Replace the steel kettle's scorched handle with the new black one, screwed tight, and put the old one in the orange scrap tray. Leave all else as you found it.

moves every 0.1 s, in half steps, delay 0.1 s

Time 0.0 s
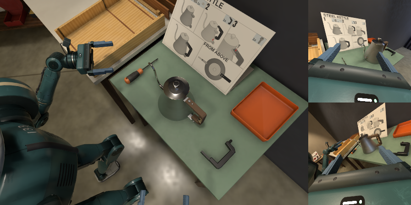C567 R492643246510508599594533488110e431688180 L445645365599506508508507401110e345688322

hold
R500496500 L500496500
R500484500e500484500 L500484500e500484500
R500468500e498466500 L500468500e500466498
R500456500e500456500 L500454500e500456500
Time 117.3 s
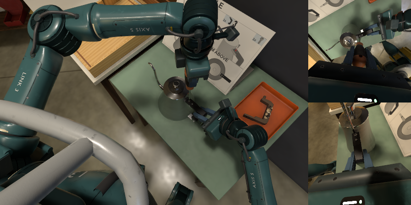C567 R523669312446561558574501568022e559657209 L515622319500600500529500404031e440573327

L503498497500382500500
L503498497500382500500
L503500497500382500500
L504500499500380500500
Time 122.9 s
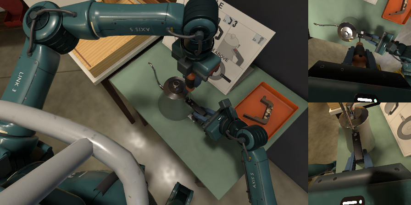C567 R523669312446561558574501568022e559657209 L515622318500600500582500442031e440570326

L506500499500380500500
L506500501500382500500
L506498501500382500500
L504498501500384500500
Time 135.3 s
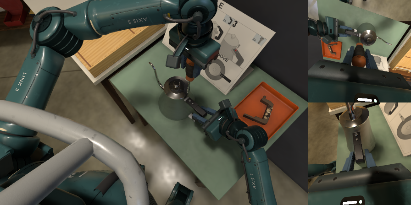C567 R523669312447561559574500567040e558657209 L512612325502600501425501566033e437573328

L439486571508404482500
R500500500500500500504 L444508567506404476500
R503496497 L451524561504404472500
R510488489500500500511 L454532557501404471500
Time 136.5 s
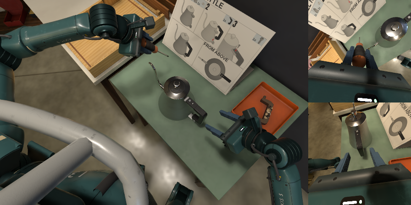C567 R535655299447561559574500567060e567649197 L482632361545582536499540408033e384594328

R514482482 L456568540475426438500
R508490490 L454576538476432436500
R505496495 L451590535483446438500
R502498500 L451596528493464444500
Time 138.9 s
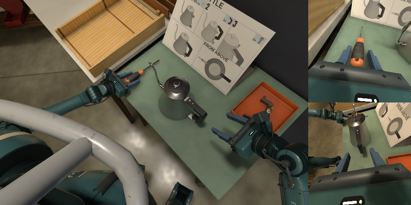C567 R538652296447561559574500567060e569647195 L459692369571540558563500422050e367642293

hold
hold
hold
L495480497497500503500
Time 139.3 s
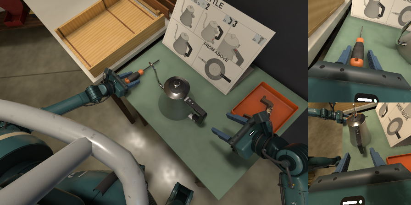C567 R538652296447561559574500567060e569647195 L459692369571541558563500422050e366642293

L488456493494500508500
L475426481489500513500e455450503
L461406468482498521500e441424504
L451404459481500523500
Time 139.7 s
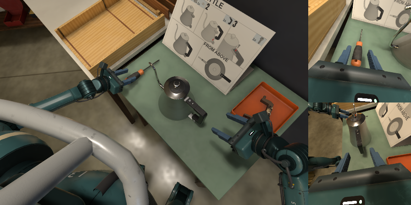C567 R538652296447561559574500567060e569648195 L454678365566552554563500423050e357631294

L449414459484500520500
L461442466489500513500
L476466479494500508500
L489484490497500503500
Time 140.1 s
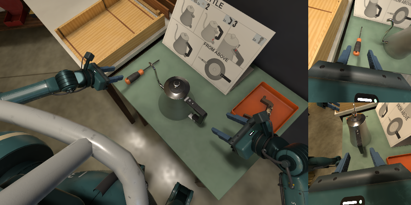C567 R538652296447561559574500567060e569648195 L445665358559564549563501423050e349612295

hold
hold
hold
hold
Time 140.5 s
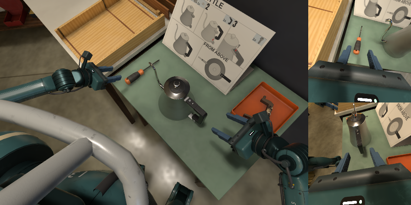C567 R538652296447561559574500567060e569648195 L445664357559564549563500423050e348611295

hold
hold
hold
hold
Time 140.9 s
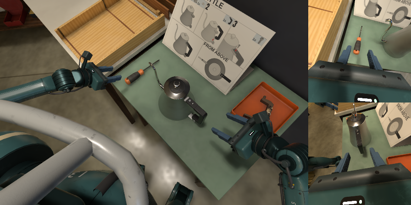C567 R538652296447561559574500567060e569648195 L445664357559564549563500423050e348611295

hold
hold
hold
hold
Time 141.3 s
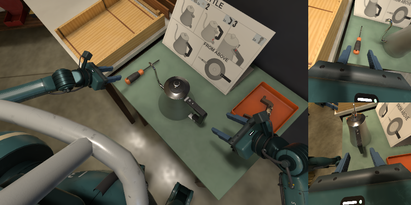C567 R538652296447561559574500567060e569648195 L445664357559564549563500423050e348611295

hold
hold
hold
hold
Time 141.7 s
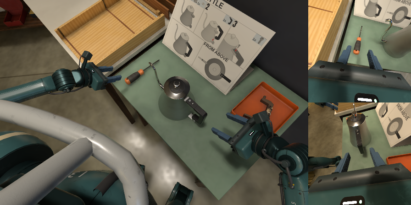C567 R538652296447561559574500567060e569648195 L445664357559564549563500423050e348611295

done
